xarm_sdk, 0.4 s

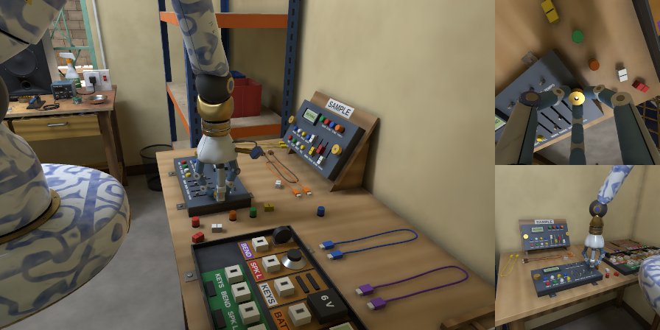R 418 160 46, 1 1 -100, -91 -40 -1, 22, tips 0 -20 146, 16 10 146, -16 9 146. Base. Camera 269 -465 426, 30 85 -43, 95 -32 1
arm.set_servo_cartesian([418.2, 160.4, 46.4, -179.5, 0.1, -66.1])
arm.set_gripper_position(132)
arm.move_thumb(0.0, -20.3, 146.2)
arm.move_index(16.1, 9.5, 145.6)
arm.move_middle(-15.8, 9.2, 145.7)
base.move(0.0, 0.0, 0.0)

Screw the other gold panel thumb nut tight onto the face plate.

arm.set_servo_cartesian([417.6, 160.5, 44.7, -179.5, 0.2, -65.9])
arm.set_gripper_position(25)
arm.move_thumb(0.0, -9.5, 140.7)
arm.move_index(3.7, 2.4, 138.4)
arm.move_middle(-3.2, 1.8, 138.8)
base.move(0.1, 0.0, 0.0)
